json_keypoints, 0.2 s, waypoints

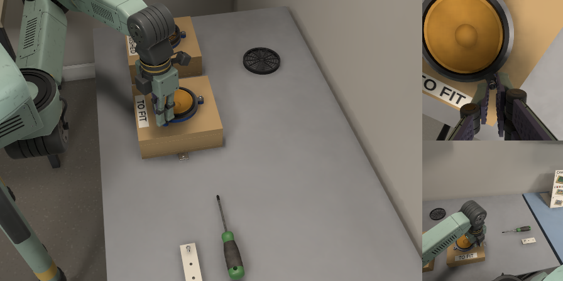R 486 -60 110, 1 0 -100, 5 -100 0, 8. Base. Camera 124 -688 873, 40 50 -77, 78 -63 0
{"arm": {"points": [485.3, -60.2, 229.6, 485.3, -46.2, 109.6, 486.6, -74.2, 109.6]}, "base": [0.0, 0.0, 0.000]}

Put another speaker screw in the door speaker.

{"arm": {"points": [485.2, -60.1, 223.6, 485.3, -47.1, 103.6, 486.5, -73.3, 103.6]}, "base": [0.0, 0.1, 0.000]}
